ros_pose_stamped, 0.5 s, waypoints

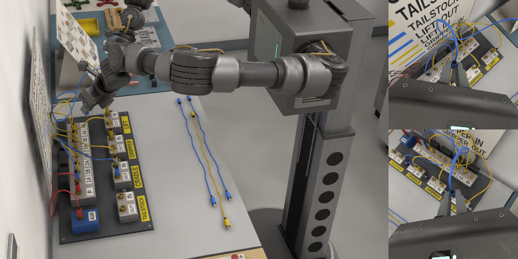R 604 -213 231, 46 38 -80, 72 -69 8, 12. L 694 -10 248, 42 -43 -79, -78 -62 -8, 12. Base. Camera 686 1341 1135, -19 -78 -59, -97 23 1
right_pose: {position: {x: 0.6036, y: -0.2130, z: 0.2306}, orientation: {x: -0.869, y: -0.382, z: -0.303, w: 0.086}}
right_gripper: {position: 0.0121}
left_pose: {position: {x: 0.6943, y: -0.0096, z: 0.2478}, orientation: {x: 0.848, y: -0.422, z: 0.303, w: 0.105}}
left_gripper: {position: 0.0125}
base: {forward: 0.0000, left: 0.0000, turn_left: 0.000}

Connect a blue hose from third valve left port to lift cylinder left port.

right_pose: {position: {x: 0.6280, y: -0.2180, z: 0.1291}, orientation: {x: -0.855, y: -0.312, z: -0.389, w: 0.140}}
right_gripper: {position: 0.0001}
left_pose: {position: {x: 0.7557, y: -0.0763, z: 0.1320}, orientation: {x: 0.832, y: -0.351, z: 0.397, w: 0.164}}
left_gripper: {position: 0.0005}
